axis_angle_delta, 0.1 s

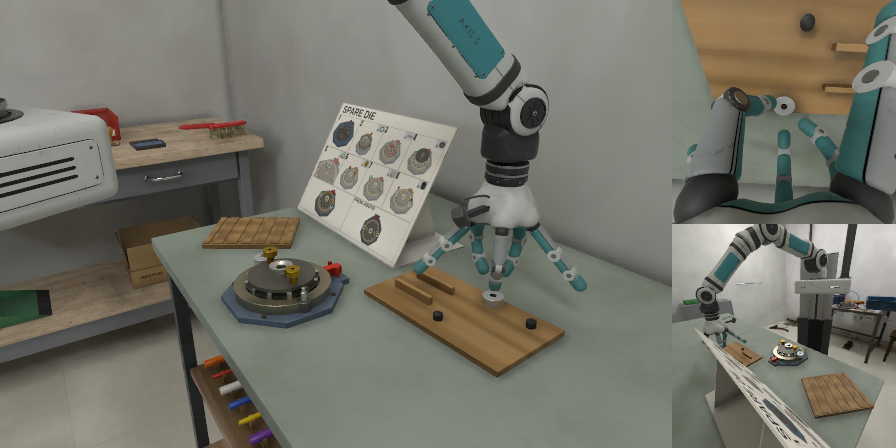R 603 -360 64, 0 1 -100, 95 31 0, 39, tips 0 -28 146, 113 -37 129, 16 22 147, -16 22 147, -113 -37 129. Base. Camera -108 -552 433, 76 52 -37, 56 -83 -3

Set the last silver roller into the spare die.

position: 0.2 -0.1 -1.0; rotation: -0.63 -0.52 0.57 0.6; gripper: 3.9; index: 0.0 0.0 0.0; middle: 0.0 0.0 0.0; ring: 0.1 0.0 0.0; little: 0.0 0.0 0.0
base: 0.0 0.0 0.0
